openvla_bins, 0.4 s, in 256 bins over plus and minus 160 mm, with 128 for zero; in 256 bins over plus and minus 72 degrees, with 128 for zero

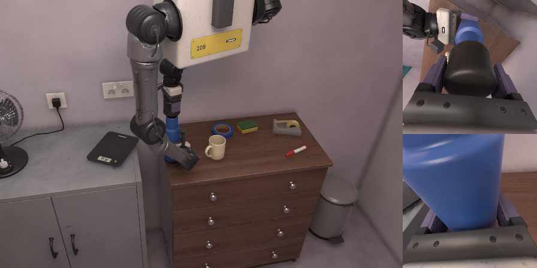R -137 34 1789, -47 -44 76, 88 -26 40, 74. L -128 -127 1662, -4 79 61, -47 -55 69, 71. Base. Camera 1227, 4 -79 -61

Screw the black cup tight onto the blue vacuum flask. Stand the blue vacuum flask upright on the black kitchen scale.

128 128 128 128 128 128 174 127 132 131 128 126 126 168 128 128 128
